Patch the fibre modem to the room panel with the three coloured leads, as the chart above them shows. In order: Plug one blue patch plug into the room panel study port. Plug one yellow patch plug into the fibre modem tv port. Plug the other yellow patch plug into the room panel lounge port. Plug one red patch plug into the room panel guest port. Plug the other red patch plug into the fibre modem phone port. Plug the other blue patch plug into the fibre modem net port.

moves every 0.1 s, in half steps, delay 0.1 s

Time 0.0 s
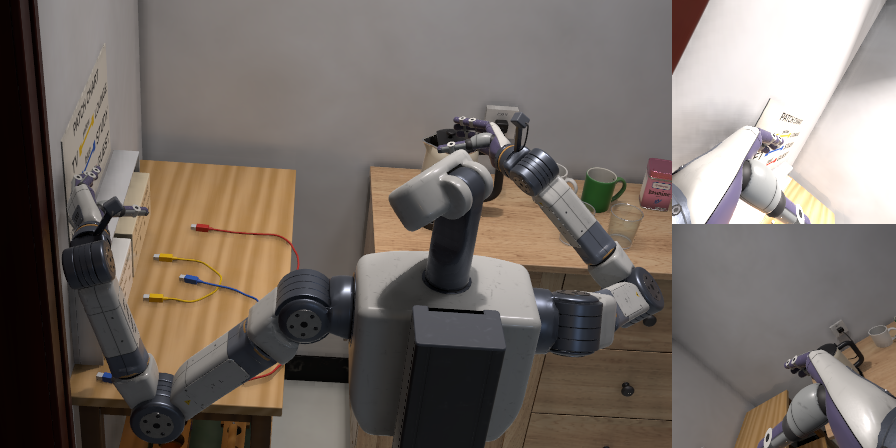C533 R580749725410522536536496593096t515488623i521606624m504606625r487607622l472604602e670798661 L423751652544524586580532450096t515512623i521394624m504394625r487393622l472396602e449826595

hold
Rm500498500
Ri498500500m500481499r500489501l500498501
Ri496500500m500456485r500458494l502476507
Ri495500500m502445462r502436467l506446496
Rm502458456r503449447l507439468
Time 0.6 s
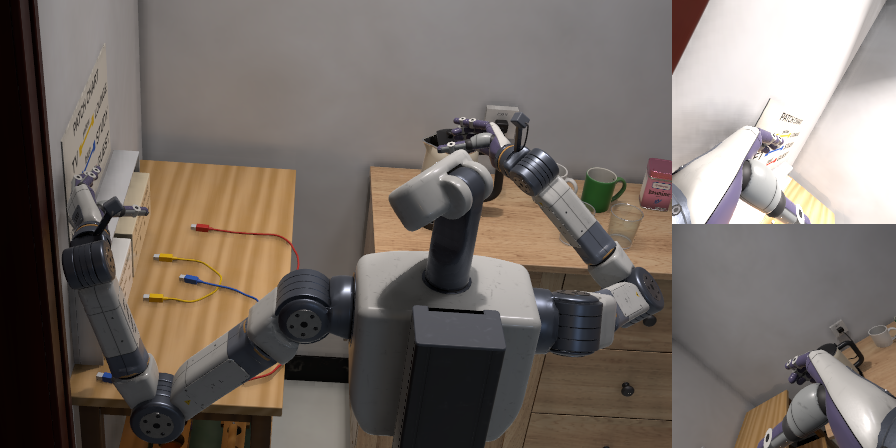C533 R580750725410522536536496593081t515488623i517606624m504562610r488563614l474578609e670798661 L423751652544524586580532450096t515512623i521394624m504394625r487393622l472396602e449826595

Ri498500500m502482468r502476456l504462454
Rl502488463
Rm500499494l500500483
Rt500501500i500499500m500500496r500501495l501500494
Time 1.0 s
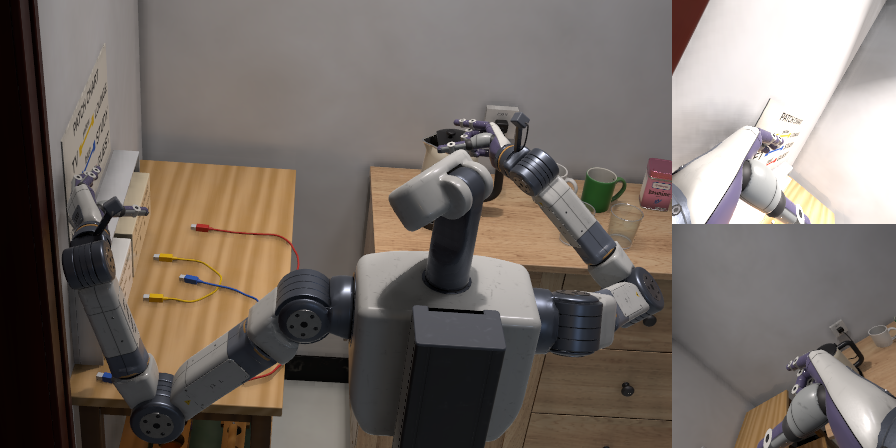C533 R580750725410522536536496593072t515488623i516605624m506544578r490539570l479539562e670798661 L423751652544524586580532450096t515512623i521394624m504394625r487393622l472396602e449826595

R504500496t500511501i500489501 L515500498500506500500
R509500487t500514501i500488501 L539500493500514500500
R516500477t500515501i500485501 L569500487500524500500
R522500471t500513500i500486500 L591500484500532500500
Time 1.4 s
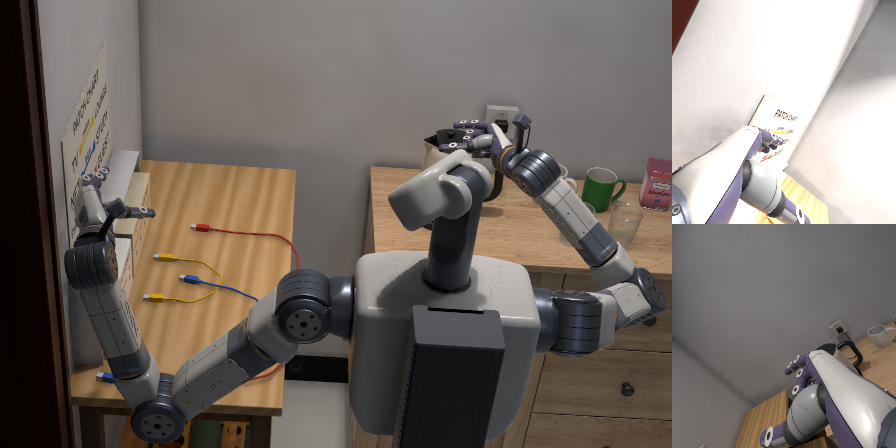C533 R582750723410522536536496593052t515501624i516592625m506544575r490540566l479539559e672798659 L430751650552523582576532443096t515512623i521394624m504394625r487393622l472396602e449827595

R524500468t500513500i500487500 L603500483500536500500
R524500468t500513500i500488500 L606500483500536500500
R526500466t500512500i500488500 L607500485500538500500
R524500468t500510500i500490500 L604500485500538500500
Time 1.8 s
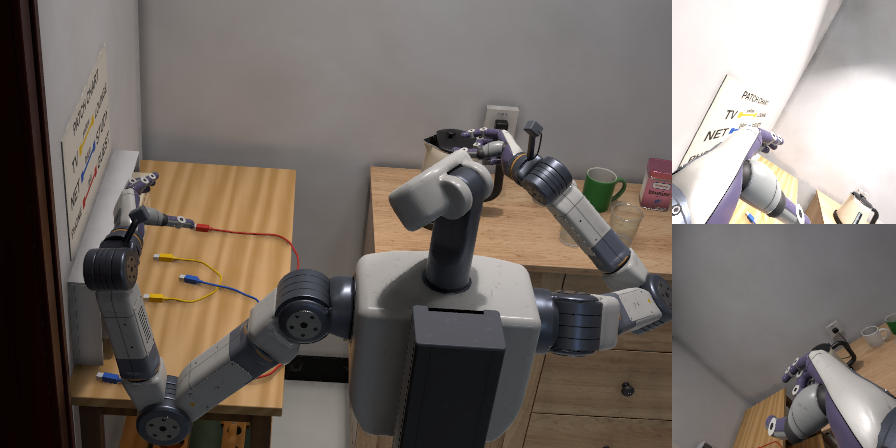C533 R587750716410522536536496593028t515517624i516576625m506544575r490540566l479539559e678798654 L452750646570523568560532427096t515512623i521394624m504394625r487393622l472396602e451829596

R522500471t500508500i499495500 L591502487500534500500
R515500478t500502500i499497500 L570502489500526500500
R509500487t500502500 L544500494500516500500
Rt501507498i501491498m500500499r500500499l500500499
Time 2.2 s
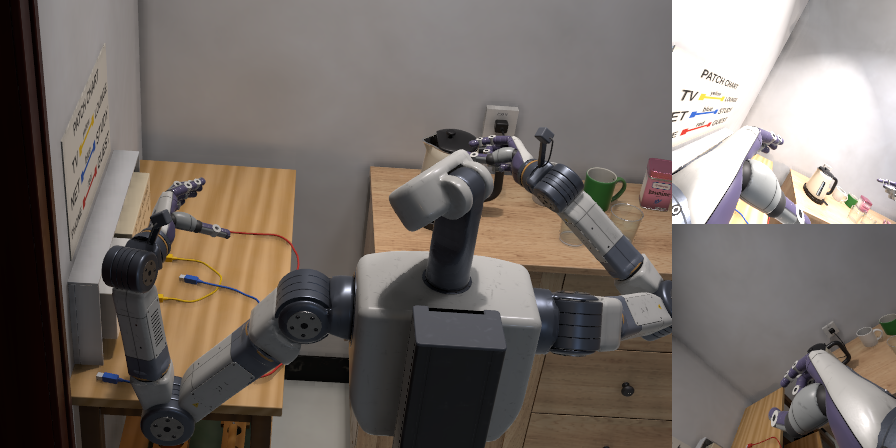C533 R590750711410522536536496593019t515523624i515570625m506544574r490540566l479539559e682797650 L467751643581523554546532417096t515512623i521394624m504394625r487393622l472396602e453830597

Rt500501500i500498500m500499500r500499500l500501500
Rt500508498i501491498m500500498r500500498l500500499
Rt499497501i499504501m500500501r500500501l500500501
hold
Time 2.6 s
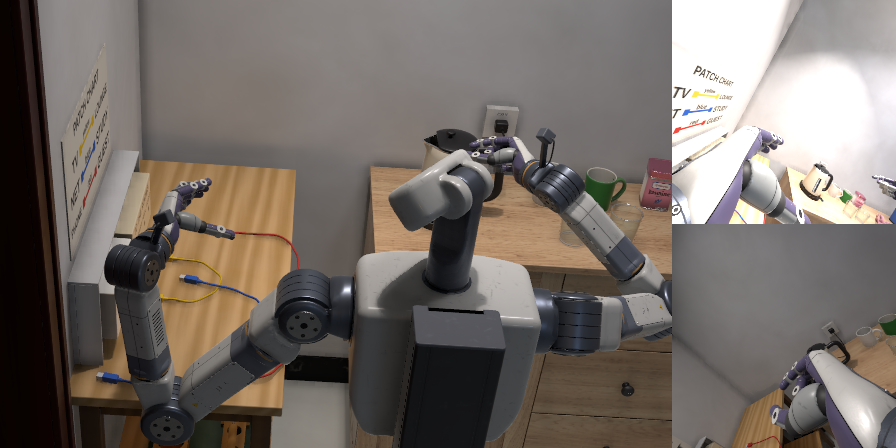C533 R590750711410522536536496593010t515529623i516564624m506543573r490540565l479539559e682797650 L468751643581523553545532417096t515512623i521394624m504394625r487393622l472396602e453830597

R500492500m500500501r500500501e499494501 L500492500e499490501
R500478500e499480501 L500478500e499476501
R500464500e500464500 L500464500e499462499
R500452500e500454503 L500452500e496452499
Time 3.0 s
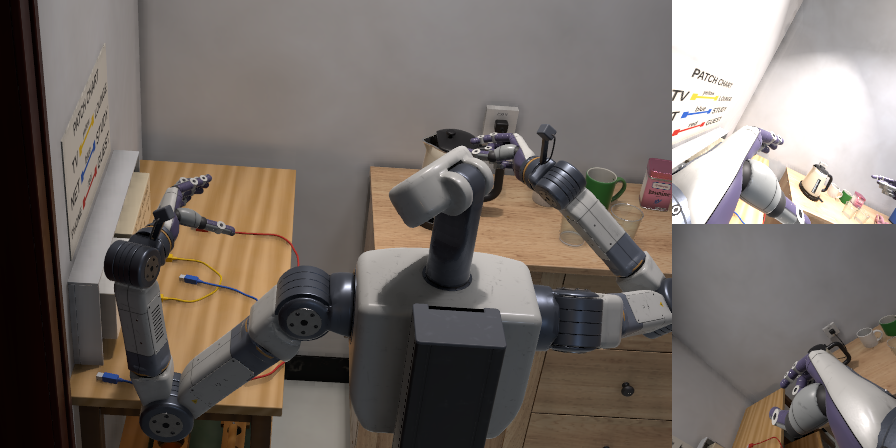C533 R590745711409522536536496593017t515524624i515569625m506544574r490540566l478539560e682793651 L468746643581523553545532417096t515512623i521394624m504394625r487393622l472396602e452826597

R500446500e497448506 L501446499e490446499
R500448500e499452504 L500450500e492448500
R500460500e500458500 L500458500e500458500
R500460500e500460497 L500460500e501458501
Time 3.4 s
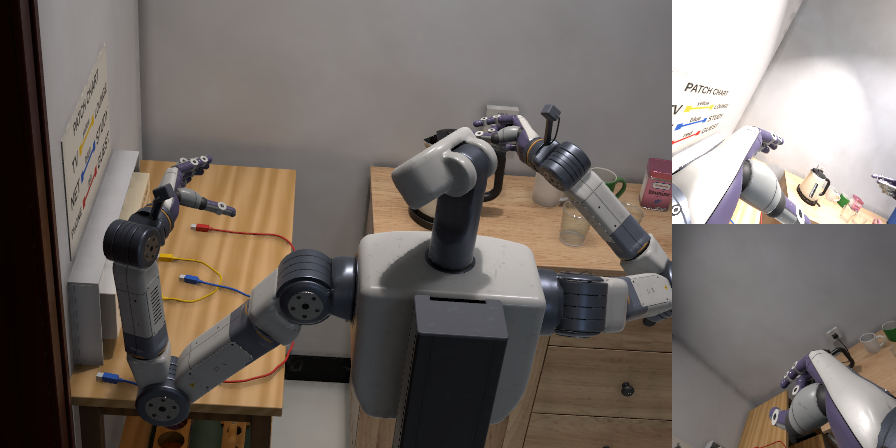C533 R590735711409522536536496593017t515524624i515569625m506544574r490540566l478539560e682784651 L468736643581523553545532417096t515512623i521394624m504394625r487393622l472396602e451816597

R500458500e500458500 L500458500e500456500
R500456500e500458500 L500458500e499456499
R500458500e500458500 L500458500e499456499
R500460500e500458500 L500460500e500458500
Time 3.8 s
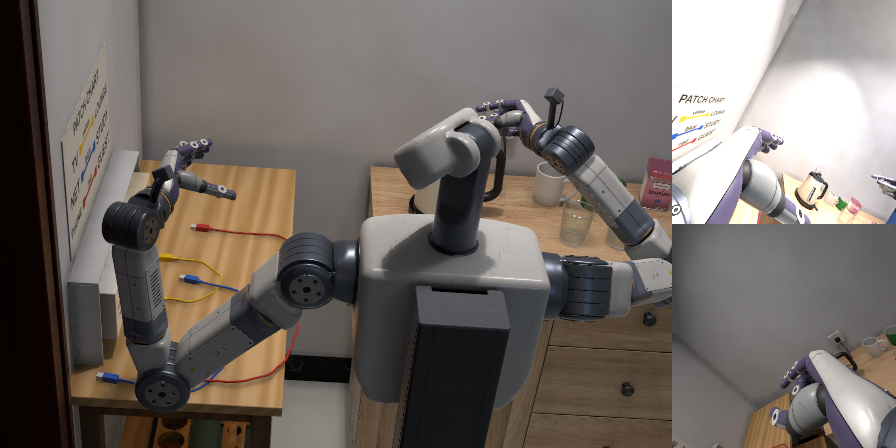C533 R590727711409522536536496593017t515524624i515569625m506544574r490540566l478539560e682775651 L468728643581523553545532417096t515512623i521394624m504394625r487393622l472396602e451807597

R500462500e501460499 L500462500e501460501
R500462500e500462497 L500462500e501460501
R500460500e499460499 L500460500e501458501
R500462500e500462497 L500464500e506460500
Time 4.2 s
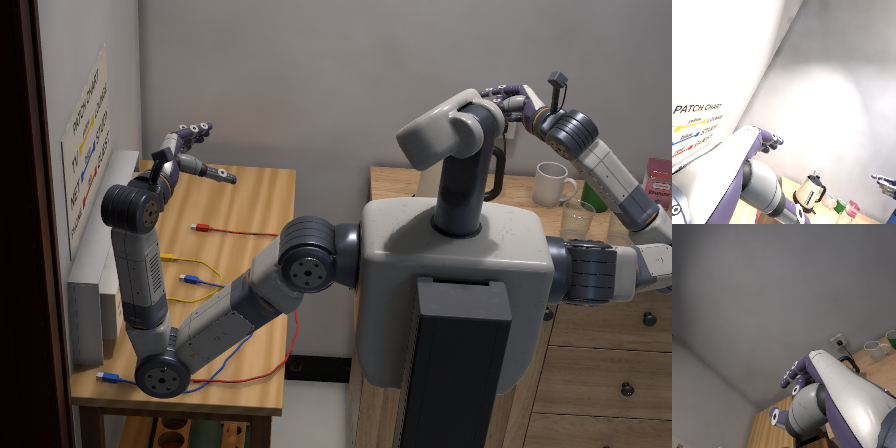C533 R590719711409522536536496593017t515524624i515569625m506544574r490540566l478539560e682767651 L468720643581523553545532417096t515512623i521394624m504394625r487393622l472396602e451799598

R500472500e503468491 L500474500e511470500
L500486500e510482498
Le503494500
hold
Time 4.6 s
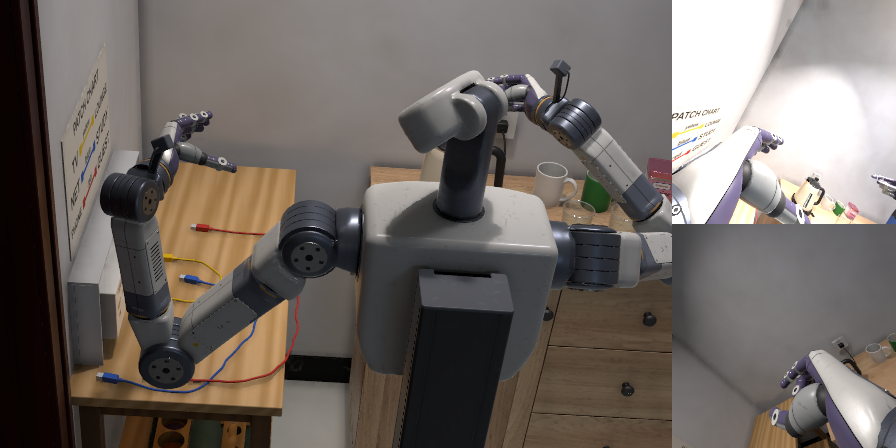C533 R590716711410522536536496593017t515524624i515569625m506544574r490540566l478539560e682763650 L468716643581523553545532417096t515512623i521394624m504394625r487393622l472396602e453796597

hold
hold
hold
B500500501
B500500506
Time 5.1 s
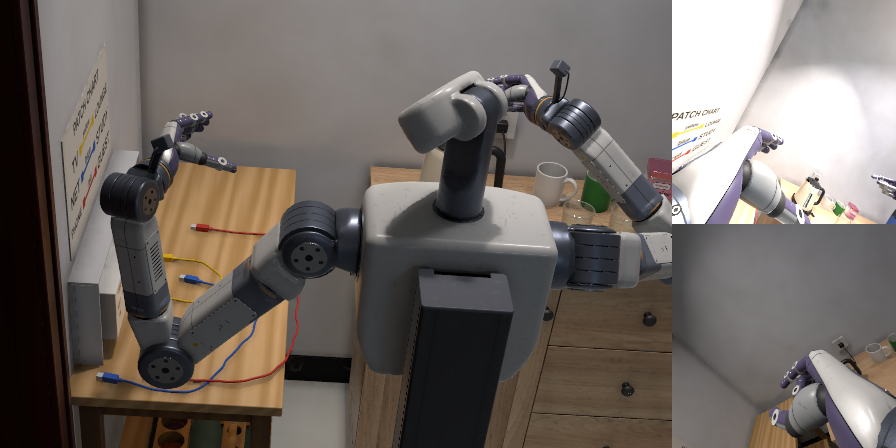C533 R590715711409522536536496593017t515524624i515569625m506544574r490540566l478539560e682763650 L468716643581523553545532417096t515512623i521394624m504394625r487393622l472396602e452796597

B500500513
B500500521
B500500527
B500500534
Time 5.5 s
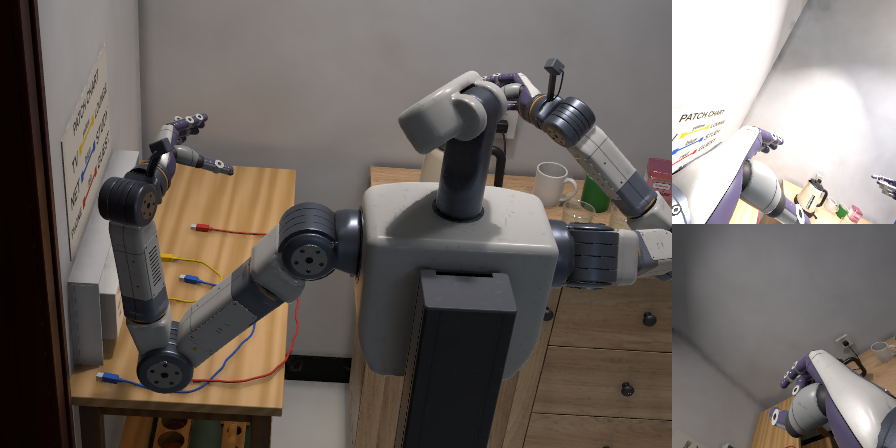C533 R584715712408522532532496595017t515524624i515569625m506544574r490540566l478539560e678763657 L465716639579523557549532419096t515512623i521394624m504394625r487393622l472396602e452796591

B500500541
B500500548
B500500554
B500500559
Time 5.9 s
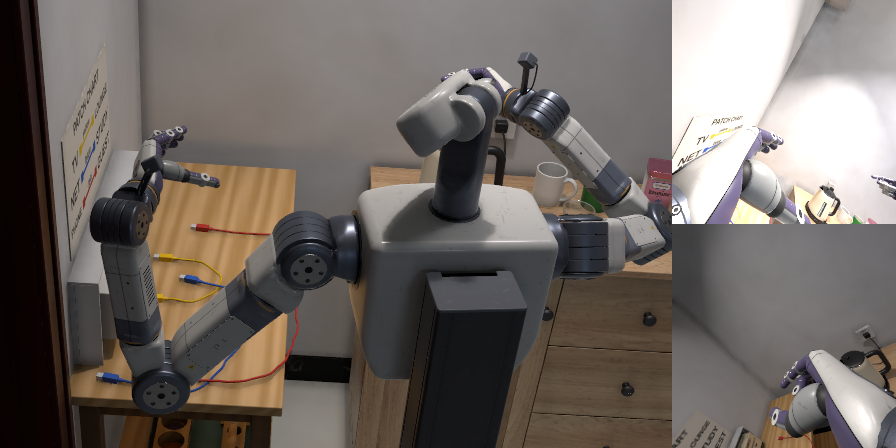C533 R566715714404522519519496598017t515524624i515569625m506544574r490540566l478539560e666763672 L458716625571523567559532426096t515512623i521394624m504394625r487393622l472396602e451796574

B500500564
B500500568
B500500571
B500500574
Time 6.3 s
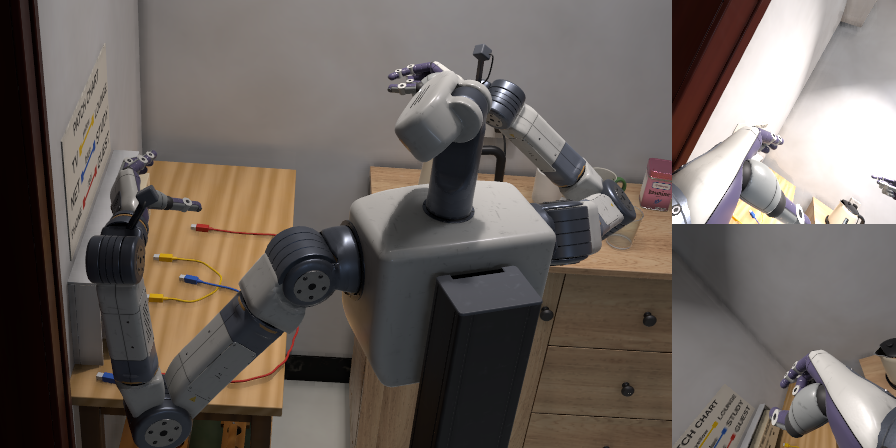C533 R543715712403522503502496600017t515524624i515569625m506544574r490540566l478539560e651763686 L452716606558523578571532438096t515512623i521394624m504394625r487393622l472396602e454796557

L500500500499502499500 B500500578
B500500580
B500500582
B500500584
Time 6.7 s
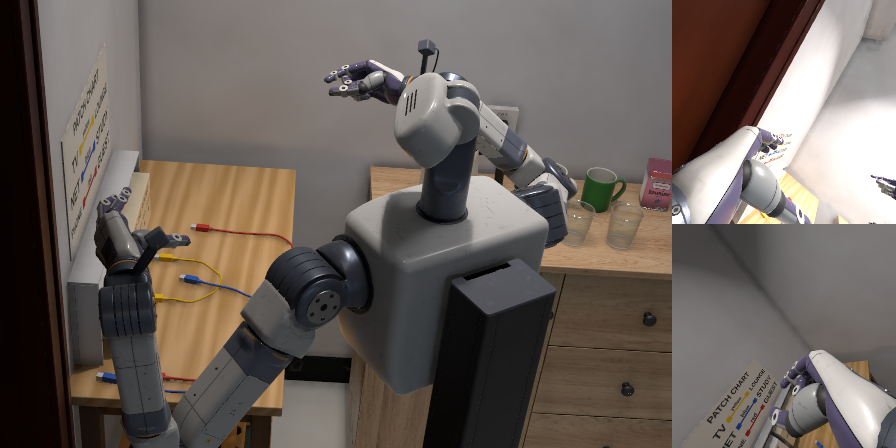C533 R510715701405522477475496597017t515524624i515569625m506544574r490540566l478539560e616763707 L450716575536524590585532458096t515512623i521394624m504394625r487393622l472396602e465795525

B500500583
B500500582
B500500581
B500500581
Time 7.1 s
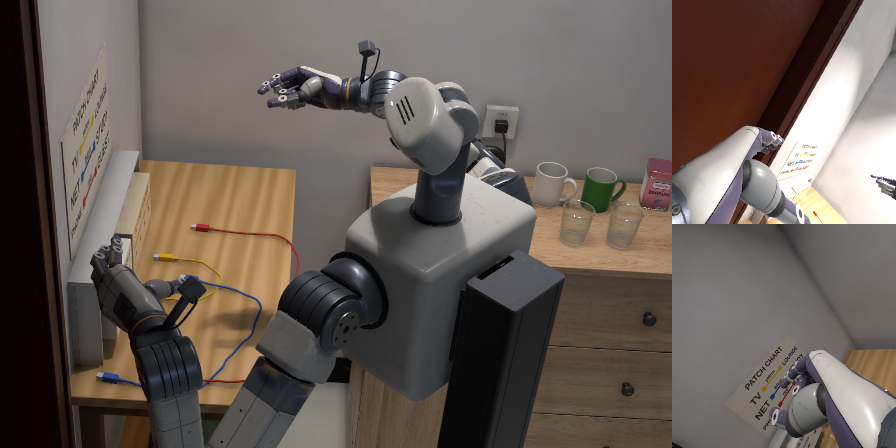C533 R484715686413522456454496589017t515524624i515569625m506544574r490540566l478539560e591763714 L454716549515524596592532478096t515512623i521394624m504394625r487393622l472396602e478795507

B500500578
B500500575
B500500571
B500500566
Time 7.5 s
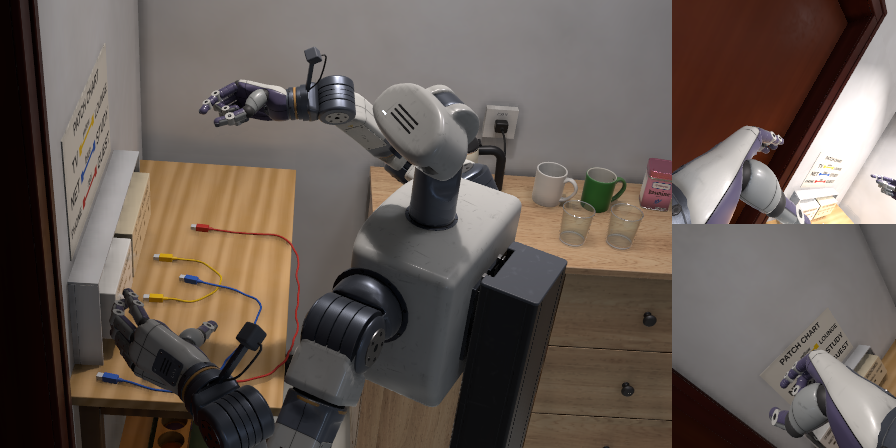C533 R461715663426522437435496575017t515524624i515569625m506544574r490540566l478539560e558763716 L465716523492524597595532501096t515512623i521394624m504394625r487393622l472396602e498795488

B500500563
B500500557
B500500552
B500500546
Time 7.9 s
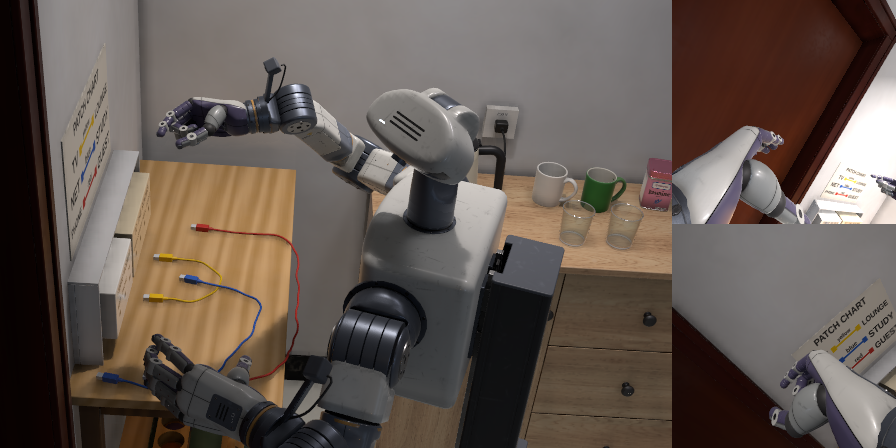C533 R446715639441522423420496560017t515524624i515569625m506544574r490540566l478539560e528763711 L479716503471524593593532521096t515512623i521394624m504394625r487393622l472396602e521795475

B500500540
B500500533
B500500525
B500500519
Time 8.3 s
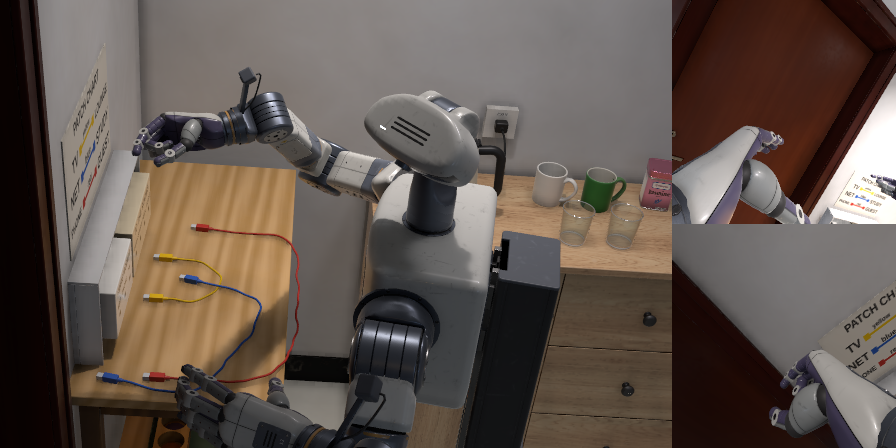C533 R440715625450522416414496550017t515524624i515569625m506544574r490540566l478539560e514763706 L489716494461524589590532531096t515512623i521394624m504394625r487393622l472396602e533795471

B500500512
hold
hold
hold
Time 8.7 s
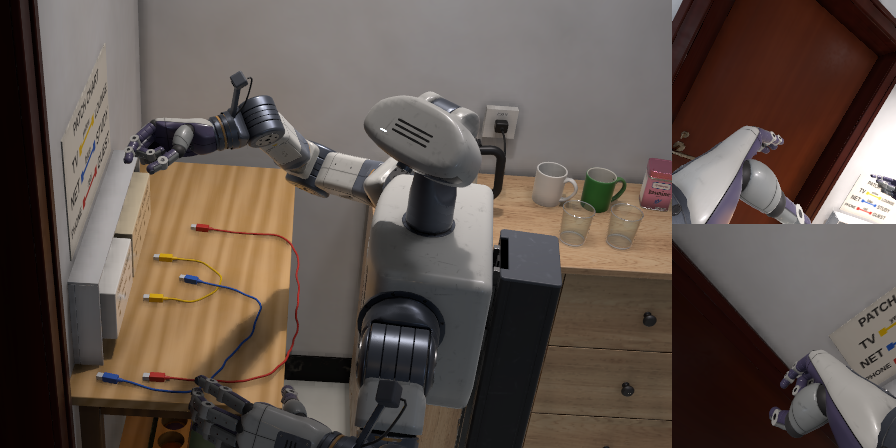C533 R439715621453522415412496548017t515524624i515569625m506544574r490540566l478539560e511763705 L491716491458524588589532534096t515512623i521394624m504394625r487393622l472396602e535795470

R500500500
R501500496496498499500
R505500488487494496500
R509502484477490492500e506512497
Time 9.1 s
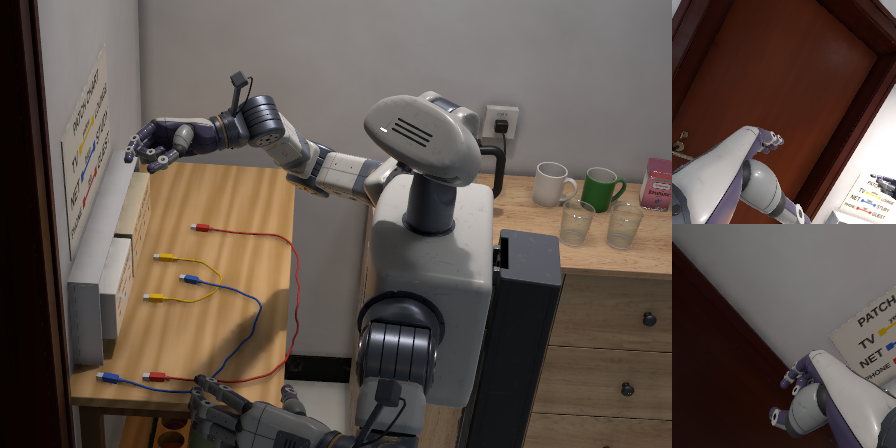C533 R440715621453521414412497547017t515524624i515569625m506544574r490540566l478539560e512764705 L491716492459524588589532533096t515512623i521394624m504394625r487393622l472396602e535795470

R513502477468486487500e507516498
R517500472457482482500e508522494
R523496469448478476500e510530490
R527492471438474473500e515534490
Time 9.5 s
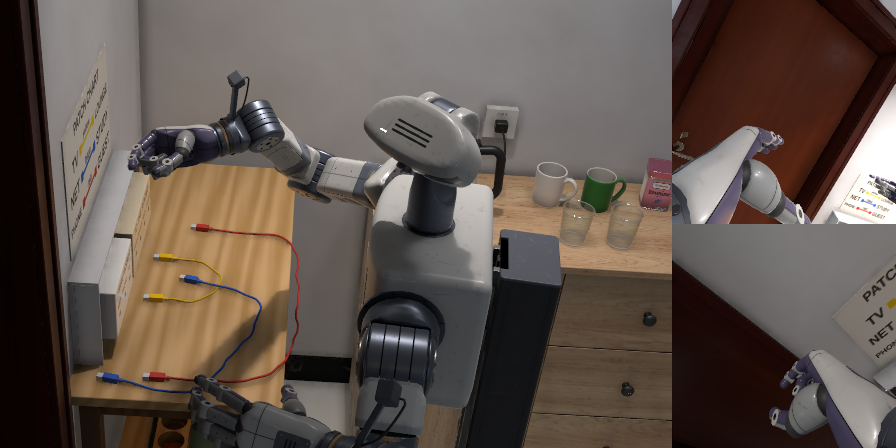C533 R443715616464502407408517536017t515524624i515569625m506544574r490540566l478539560e513768703 L491716492458524588589532533096t515512623i521394624m504394625r487393622l472396602e535795470

R530488473429472467500e518538489
R532484480421468462500e521544486
R531480490413466455500e525546485
R527476503406462448500e530550482
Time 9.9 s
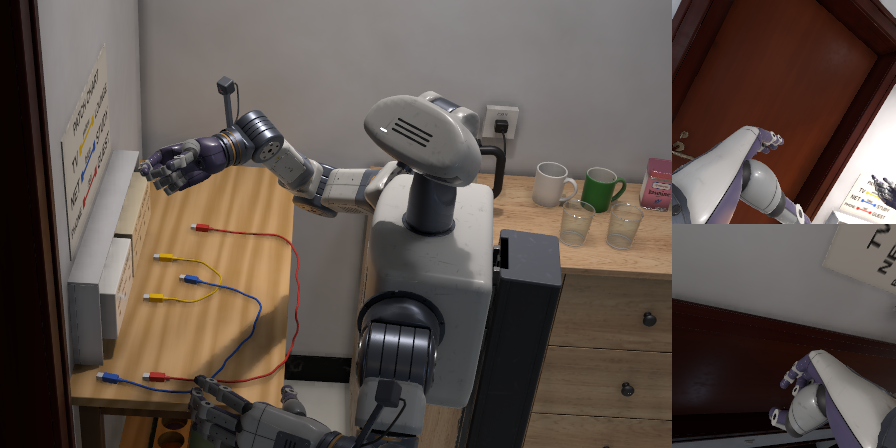C533 R449711611477467408411544506017t515524624i515569625m506544574r490540566l478539560e516774701 L491716492458524588589532533096t515512623i521394624m504394625r487393622l472396602e535795470

R525472517399460442500e535550480
R518474536392458438500e540554480
R512480552386454432500e546554477
R503488571381452431500e551554477
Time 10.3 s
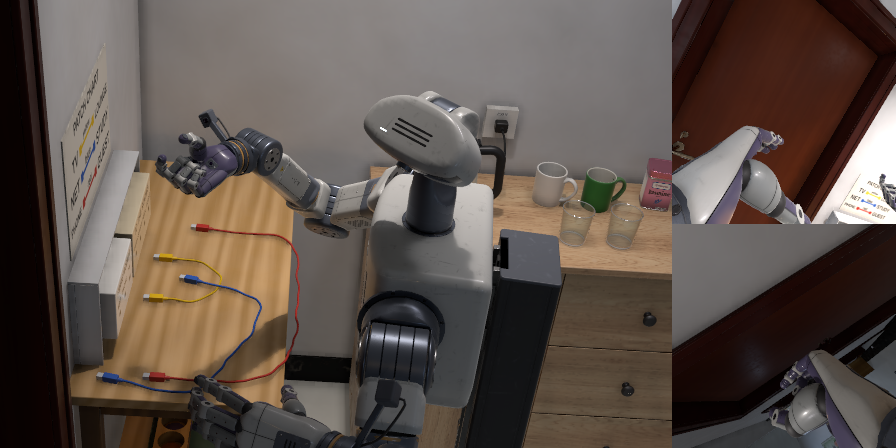C533 R454704616476422443438558447017t515524624i515569625m506544574r490540566l478539560e522784698 L491716492458524588589532533096t515512623i521394624m504394625r487393622l472396602e535795470

R493498587376450431500e557552474
R485516601372450433500e560552471
R479534611367450434500e565550468
R478554618365452440500e569548466
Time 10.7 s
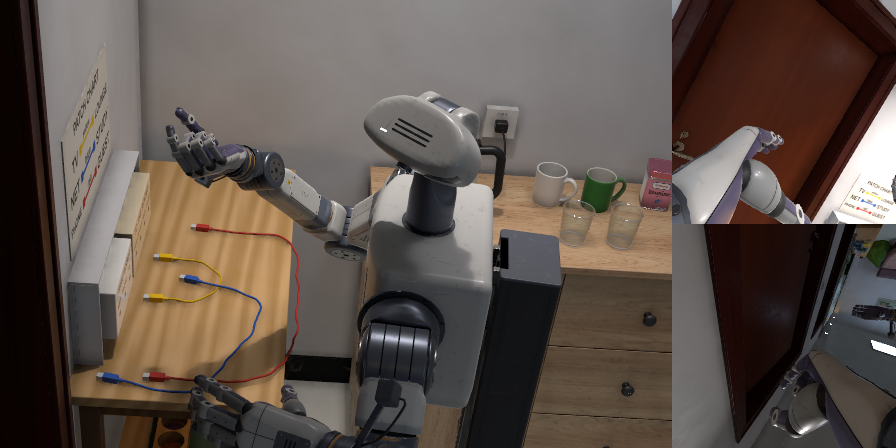C533 R451704638439422510489496401017t515524624i515569625m506543574r490540566l478539560e537797692 L491716492458524588589532533096t515512623i521394624m504394625r487393622l472396602e535795470

R476576623361456444500e574542465
R481596624358460453500e577538465
R489614621357466460500e579532464
R497630615357476466500e579526464
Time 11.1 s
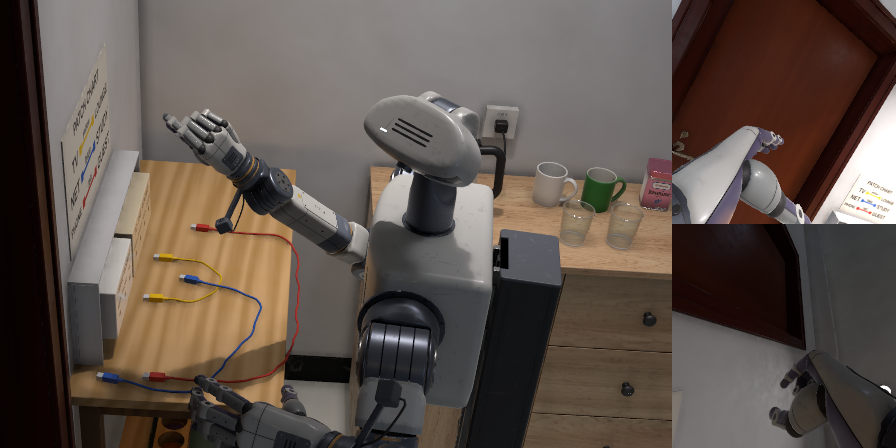C533 R446723664410477538499416445017t515524624i515569625m506543574r490540566l478539560e552804685 L491716492458524588589532533096t515512623i521394624m504394625r487393622l472396602e535795470

R508640606363486471500e578520466
R521648598366496477500e578512469
R533654588372506482500e577508470
R545652575381514485500e573504472
